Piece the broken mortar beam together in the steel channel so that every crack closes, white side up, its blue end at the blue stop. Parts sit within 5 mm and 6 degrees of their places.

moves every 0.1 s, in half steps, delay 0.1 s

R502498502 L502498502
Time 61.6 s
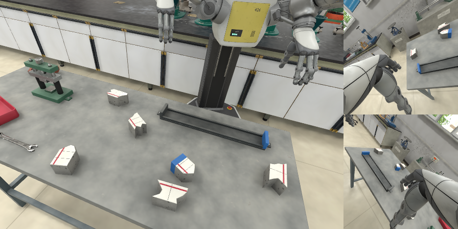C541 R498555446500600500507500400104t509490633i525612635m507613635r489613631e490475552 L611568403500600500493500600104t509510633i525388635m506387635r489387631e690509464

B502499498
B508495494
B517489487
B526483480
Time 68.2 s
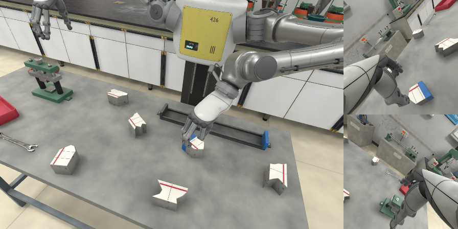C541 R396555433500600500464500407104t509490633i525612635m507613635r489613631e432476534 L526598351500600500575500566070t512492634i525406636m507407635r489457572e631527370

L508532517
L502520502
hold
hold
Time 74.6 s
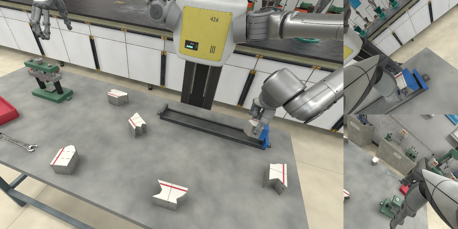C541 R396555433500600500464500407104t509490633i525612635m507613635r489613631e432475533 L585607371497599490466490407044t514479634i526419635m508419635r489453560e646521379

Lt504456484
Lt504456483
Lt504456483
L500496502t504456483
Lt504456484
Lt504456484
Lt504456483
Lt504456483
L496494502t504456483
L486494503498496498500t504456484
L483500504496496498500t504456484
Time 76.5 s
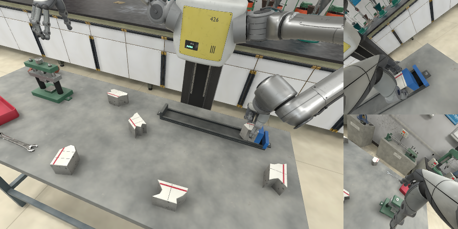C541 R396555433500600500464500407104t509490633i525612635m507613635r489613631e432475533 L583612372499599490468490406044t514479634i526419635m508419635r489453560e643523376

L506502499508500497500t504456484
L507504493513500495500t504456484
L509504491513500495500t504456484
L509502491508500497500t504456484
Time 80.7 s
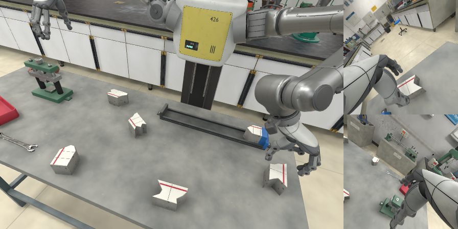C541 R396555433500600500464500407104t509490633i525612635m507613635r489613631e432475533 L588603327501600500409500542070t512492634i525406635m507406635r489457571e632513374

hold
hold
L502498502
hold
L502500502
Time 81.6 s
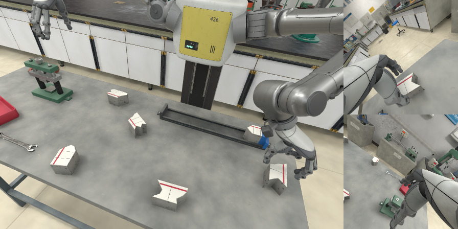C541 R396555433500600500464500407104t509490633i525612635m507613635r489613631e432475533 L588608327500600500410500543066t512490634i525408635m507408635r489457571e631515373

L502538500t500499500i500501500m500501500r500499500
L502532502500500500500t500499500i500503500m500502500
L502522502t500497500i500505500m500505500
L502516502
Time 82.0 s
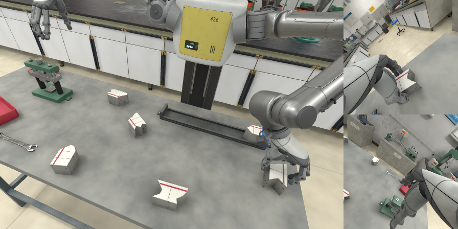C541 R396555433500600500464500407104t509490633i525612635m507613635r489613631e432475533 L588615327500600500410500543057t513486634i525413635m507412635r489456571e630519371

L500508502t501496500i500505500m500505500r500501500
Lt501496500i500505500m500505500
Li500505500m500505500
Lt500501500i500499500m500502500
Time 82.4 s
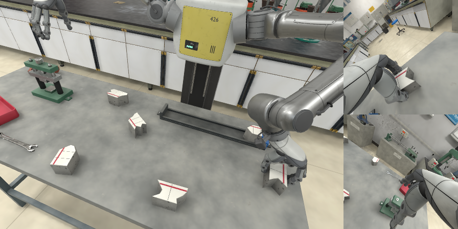C541 R396555433500600500464500407104t509490633i525612635m507613635r489613631e432475533 L588616327500600500410500543048t513483634i525418635m507418636r489457571e630520371

Lt501483498i499507499m500507498r500499498
Lt503466491i499515497m499515495r500500497
L502496500t505455485i498522495m499521493r500500497
L502486500t504458485r500500497
L502472502t505456484i498524494m499524492r500500497
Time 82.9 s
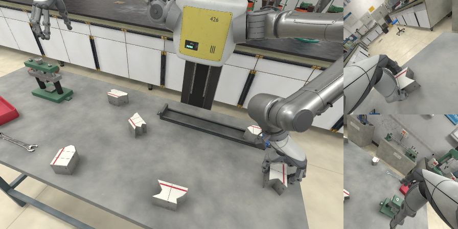C541 R396555433500600500464500407104t509490633i525612635m507613635r489613631e432475533 L588616327500600500410500543044t514479634i525419635m507419635r489457568e630519371

L500450502t505457484r500500497
L502428502t504457484r500500497
L499412506500494500500t505456483r500499497
L494406516500488500500t505456483r500499497
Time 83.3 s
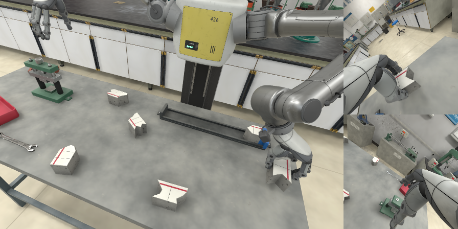C541 R396555433500600500464500407104t509490633i525612635m507613635r489613631e432475534 L588606327500600500409500542044t514479634i526420635m506419635r489456564e632513374

L484426535498468500500t504456483r500499497
L476458556498448502500t504456484r500499498
L471484569498436502500t504456484
L471494571498434502500t504456483r500498499
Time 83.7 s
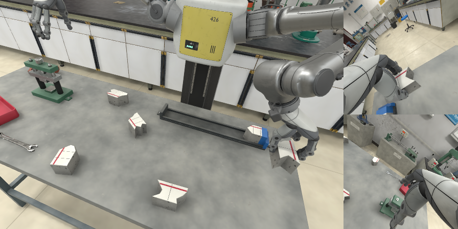C541 R396555433500600500464500407104t509490633i525612635m507613635r489613631e432475533 L584594335499600498402499517044t514479634i526419635m506419636r489455561e630510374

L471500571498434504500t504456483e473512485
L470500573500432504500t504456483e479512488
L470500573500432504500t504456483e485512490
L470500573500432504500t504456483e495514493
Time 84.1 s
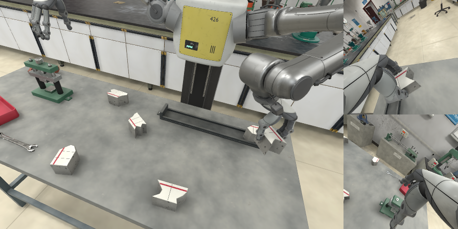C541 R396555433500600500464500407104t509490633i525612635m507613635r489613631e432475533 L578594350499600495404497471044t514479634i526419635m506419636r489453560e626512372

L471500571499434506500t504456483e502514496
L471498571499434506500t504456483e510512499
L471500571499432508500t504456483e516508504
L470502573499432508500t504456483
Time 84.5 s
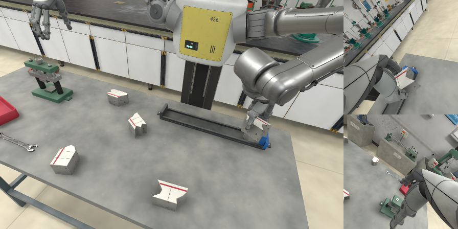C541 R396555433500600500464500407104t509490633i525612635m507613635r489613631e432475533 L571594365498600492432492427044t514479634i526419635m506419636r489453560e628514372

L473512570499436508500t504456483
L479526562501442508500t504456483
L492542539501462506500t504456483m500523491
L502548516t504456483
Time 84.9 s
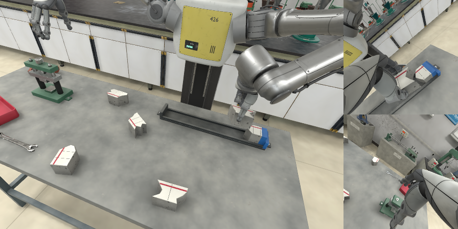C541 R396555433500600500464500407104t509490633i525612635m507613635r489613631e432475533 L567599377497599490464489407044t514479634i526419635m507419636r489453560e633517373

L506542503t503456484
L504530502t503456484
L504516502500498500500t504456484
Lt504456483
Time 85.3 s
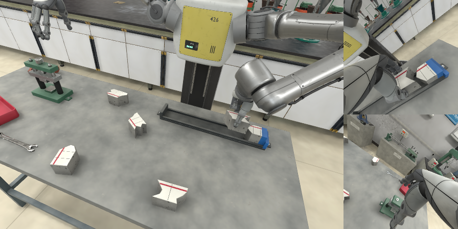C541 R396555433500600500464500407104t509490633i525612635m507613635r489613631e432475533 L568606377497599490465490407044t514479634i526420635m508419635r489453560e633521372

Lt504456483
Lt504456483
Lt504456483
L502504500t504456483
L502512496502498500500t504456483
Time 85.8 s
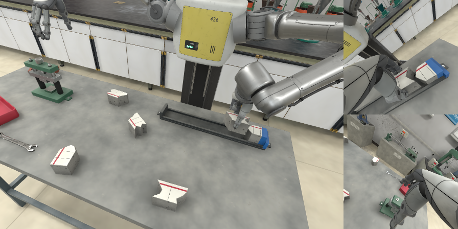C541 R396555433500600500464500407104t509490633i525612635m507613635r489613631e432475533 L568607377497599490466490406044t514479634i526420635m508419635r489453560e633521372

L502518496t504456483
L502518498t504456483
L504514502t504456483
L504508502t504456483
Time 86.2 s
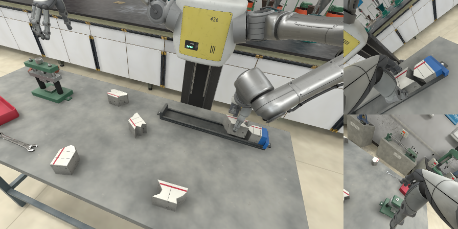C541 R396555433500600500464500407104t509490633i525612635m507613635r489613631e432475533 L568611376497600491467491406044t514479634i526420635m508419635r489453560e632524371

L503502506t504456483
L505500507502500500500t504456483
L508502503506500499500t504456483
L508504497510500497500t504456483
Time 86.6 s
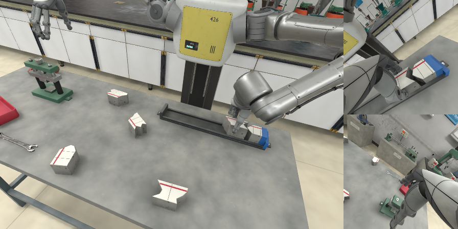C541 R396555433500600500464500407104t509490633i525612635m507613635r489613631e432475533 L569612377497600492467491406044t514479634i526420635m508419635r489453560e633525371

L509504493513500495500t504456483
L509502491511500495500t504456483
L511500491506500497500t504456483
L511498495t504456483
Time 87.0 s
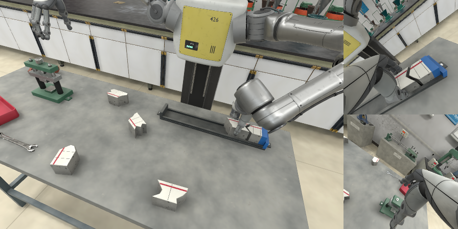C541 R396555433500600500464500407104t509490633i525612635m507613635r489613631e432475533 L570614375500600500467500406044t514479634i526419635m508419635r489453560e631527370

L508498497t504456484
L506498497t504456483
Lt504456483
Lt504456483
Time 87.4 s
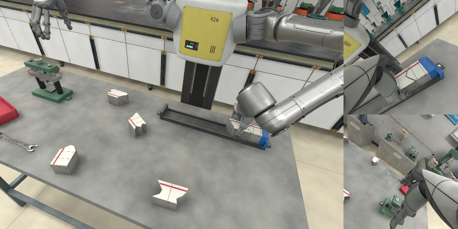C541 R396555433500600500464500407104t509490633i525612635m507613635r489613631e432475533 L572614375501600501467501406044t514479634i526419635m508419636r489453560e632528370

Lt504457484
Lt504457484
L502500500t503464489i498519496m499519494
Lt501486497i499507499m499508498
L500500498t500501500i500499500m500500501
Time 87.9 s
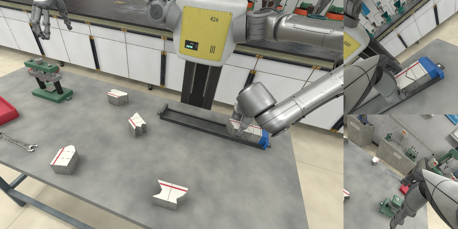C541 R396555433500600500464500407104t509490633i525612635m507613635r489613631e432475533 L572614375501600500467501406044t514479634i526419635m508418636r489453560e632528370

Lm500499500
Lt500501500
Li500501500m500500499
Lt500502500i500499500m500499500
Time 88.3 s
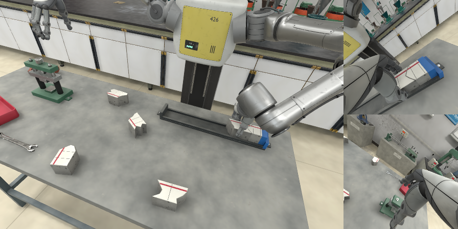C541 R396555433500600500464500407104t509490633i525612635m507613635r489613631e432475533 L572614374501600501467501406049t513481634i526416636m508415636r489453560e632528370

Lt499506500i500495500m500495500r500501503
Lt499508500i499490500m500492500r500501505
R504500502500492500500 L502488502t499509500i499488500m499490499r500501506e500486502
R508502501500480500500 L502470502t499507500i500492500r500501506
R514506501500464500500 L500442502500502500500i500498500m499498500r500501505
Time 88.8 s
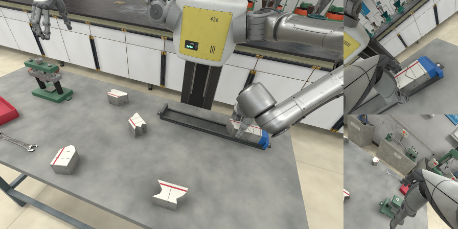C541 R396555433500600500468500405104t509490633i525612635m507613635r489613631e430478535 L572613374500600500467500406068t512489634i525405636m507406635r489455566e632525370

R518508502500452500500 L496420504500506500500i500502500m500501500r500502504
R520510500500442500500 L480422502500522500500i500503500
R520512498500438500500 L460442502500544500500
R520514498500438498500 L444470500502560498500t500499500
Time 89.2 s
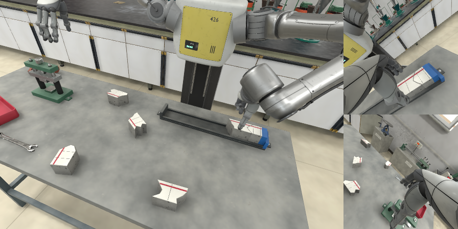C541 R400557433500600500503500400104t509490633i525612635m507613635r489613631e418492538 L569599375500600500457500410071t512492634i526406636m507406635r489457571e628519371

R520514498500436498500 L438488500500566500500
R522512498500436500500 L439498502500566500500e400492478
R524510498500436500500 L441498504500566500500
R524510500500436500500 L441498502500566500500
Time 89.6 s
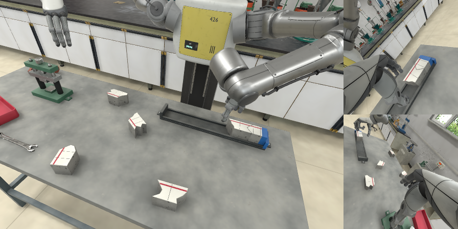C541 R404560431500600500547500411104t509490633i525612635m507613635r489613631e408505534 L556596375500600501421501438070t512492634i526406636m507406635r489457571e609517366

R524512500500436500500 L439498502500566502500
R524512500500438500500 L439500502498566502500e409470505
R524512498500438500500e454594435 L439500502498566502500e408462511
R524512500502436500500e461586428 L439498502498566500500e418472512
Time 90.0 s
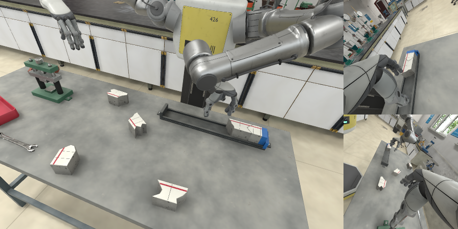C541 R408563431500600499581500441104t509490633i525612635m507613635r489613631e398522525 L544597375500600501402500481070t512492634i526406636m507406635r489457571e591512367

R524512498502436500500 L441498502500566500500e431486511
R524512496502436500500 L441498502500566502500
R524510496500436500500 L441498502500566502500
R524510498500436500500 L441498502498566502500
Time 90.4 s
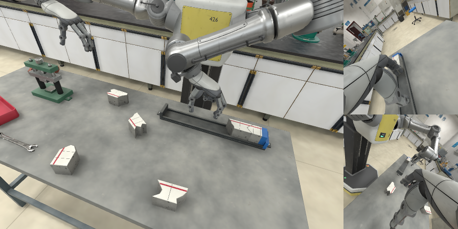C541 R412566430500600499598499483104t509490633i525612635m507613635r489613631e393535511 L531596375500600501404500528070t512492634i526406636m507406635r489457571e578509370

R524512498502436502500 L441498502498566502500
R524512498502436502500e497522431 L439498502500566502500
R526512499502436500500e503494436 L441498502500566502500
R524510498502438500500e503480448 L441498502500566502500
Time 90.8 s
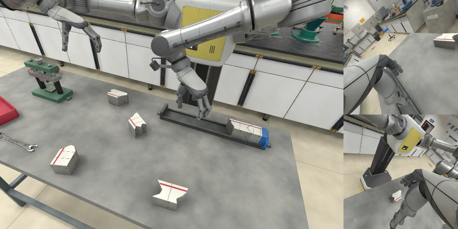C541 R417569429501600500594500534104t509490633i525612635m507613635r489613631e392539498 L516596375501600501431500573070t512492634i526406636m507406635r489457571e571507372

R524510498500438500500e505478450 L441498502500566502500
R524510498500436502500e507472450 L439496502500566502500
R524514498500436502500e511458455 L441500502500566502500e496508500
R523508496500442500500e512448461 L442498500500566504500
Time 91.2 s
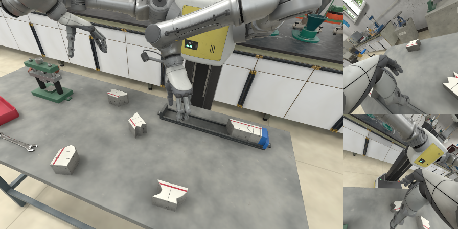C541 R421571429500600500574500568104t509490633i525612635m507613635r489613631e393532489 L505597376501600501467500594070t512492634i526406636m507406635r489457571e567506374

R520506498500448500500e514448465 L442498500500566504500
R516506500500458500500e513460469 L442498500500566504500
R514506501500468500500e510472477 L441498502500566502500
R508502501500480500500e506486484 L442498500500566502500
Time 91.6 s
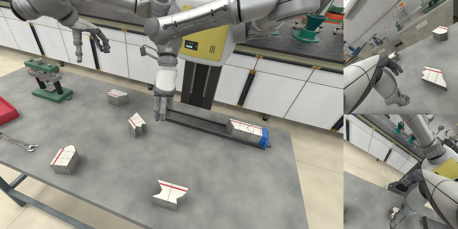C541 R424573428501600500546500589104t509490633i525612635m507613635r489613631e395523483 L493596376501600500513500599070t512492634i526406636m507406635r489457571e568506374

L442498500502566502500
L442498500502564504500
L442500500502564504500
L450510499502560504500
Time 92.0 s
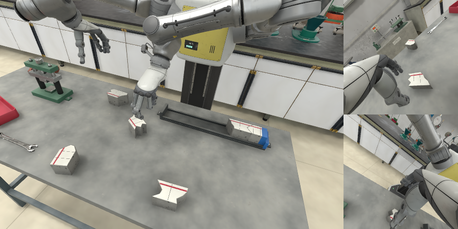C541 R425574428501600500541500591104t509490633i525612635m507613635r489613631e396523483 L480596376502600500556499583070t512492634i526406636m507406635r489457571e569510372

R504498502 L462522498502552504500
L480532500502538504500
L494536501502522502500
L502528500502510502500
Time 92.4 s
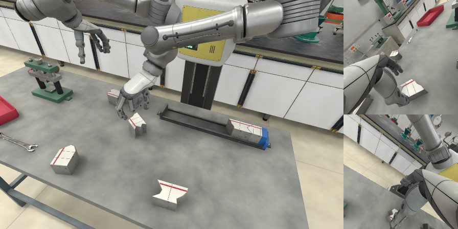C541 R425574428501600500541500591104t509490633i525612635m507613635r489613631e396523483 L473601376501600500581499559070t512492634i526406636m507406635r489457571e570517369

L504512500500504502500
hold
hold
hold
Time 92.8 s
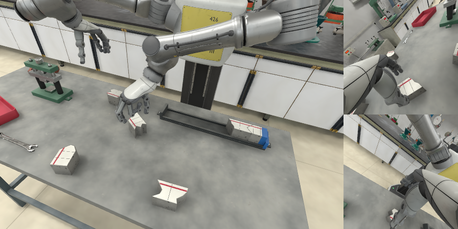C541 R425574428501600500541500591104t509490633i525612635m507613635r489613631e396523483 L473604376500600500582500557070t512492634i526406636m507406635r489457571e571518369

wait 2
R506496501
hold
L504498500
hold
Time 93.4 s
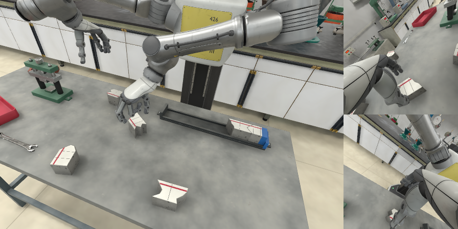C541 R425573428501600500541500591104t509490633i525612635m507613635r489613631e396523483 L473604376500600500582500557070t512492634i526406636m507406635r489457571e571518369

hold
L502510502
L502522502t500499500i500501500m500502500
L504534502t501496500i500504500m500505500
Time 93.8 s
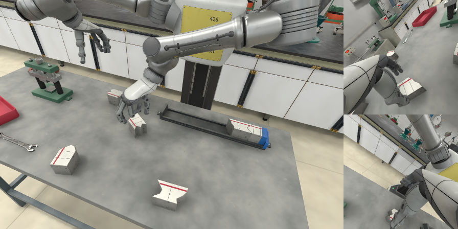C541 R425573428501600500541500591104t509490633i525612635m507613635r489613631e396523483 L473606376500600500582500557069t512492634i526406636m507406635r489457571e570519369

L504538500i500504500m500505500
L504538500t500499500i500499500m500501500
L502532502t500490500i500504500m500505500r500500499
L502524502t500499500i500501500m500501500r500500501
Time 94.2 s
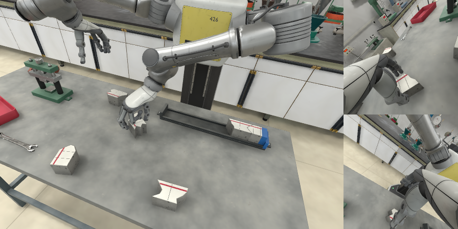C541 R425573428501600500541500591104t509490633i525612635m507613635r489613631e396523483 L473614376500600500582500557061t512487634i526409636m507411635r489457571e569524368

L502516502t500497500i500504500m500505500r500500501
Lt500501500i500505500m500505500
Lt500501500
Li500505500m500505500
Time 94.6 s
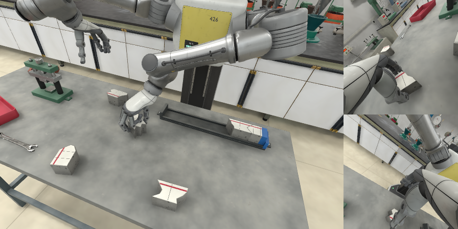C541 R425573428501600500541500591104t509490633i525612635m507613635r489613631e396523483 L473616376500600500582500557053t513485634i526415636m507417635r489457572e568526368

Li500506500m500505500
Li500506500m500505500
Li500506500m500505500
Li500506500m500501500
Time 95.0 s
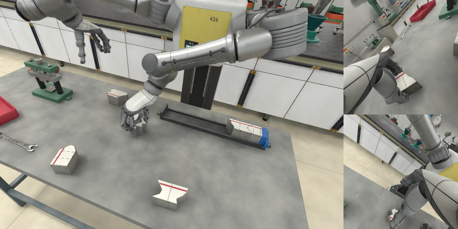C541 R425573428501600500541500591104t509490633i525612635m507613635r489613631e396523483 L473616376500600500582500557049t512487634i526423636m507423636r489457572e568526368

Li500506500m500499500
Lt501486498i499506498m500506498r500500499
Lt503468494i498513496m499514495r500500497
Lt505454486i497520493m499521492
